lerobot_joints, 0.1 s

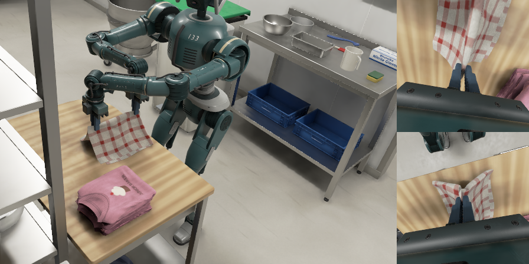R joints 74 17 -85 111 75 -96 93, 348 0 932, 1 0 -100, 1 100 0, 3. L joints 86 5 -95 60 90 -83 -125, 545 3 932, 0 -1 -100, 0 100 -1, 10. Torso joints 424. Base. Camera 1255 1126 1892, -62 -52 -58, -71 69 14
{"right_j1.pos": 73.7, "right_j2.pos": 16.9, "right_j3.pos": -85.0, "right_j4.pos": 111.1, "right_j5.pos": 74.9, "right_j6.pos": -95.6, "right_j7.pos": 93.5, "right_grip.pos": 3, "left_j1.pos": 85.9, "left_j2.pos": 5.3, "left_j3.pos": -95.0, "left_j4.pos": 60.3, "left_j5.pos": 89.6, "left_j6.pos": -83.2, "left_j7.pos": -125.0, "left_grip.pos": 9, "t1.pos": 423.9, "forward.pos": 0.0, "left.pos": 0.0, "turn_left.pos": 0.0}

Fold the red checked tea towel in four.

{"right_j1.pos": 75.6, "right_j2.pos": 16.7, "right_j3.pos": -82.7, "right_j4.pos": 111.7, "right_j5.pos": 77.8, "right_j6.pos": -97.9, "right_j7.pos": 94.0, "right_grip.pos": 2, "left_j1.pos": 87.8, "left_j2.pos": 5.6, "left_j3.pos": -93.6, "left_j4.pos": 60.9, "left_j5.pos": 90.4, "left_j6.pos": -85.4, "left_j7.pos": -124.9, "left_grip.pos": 5, "t1.pos": 424.0, "forward.pos": 0.0, "left.pos": 0.0, "turn_left.pos": 0.0}
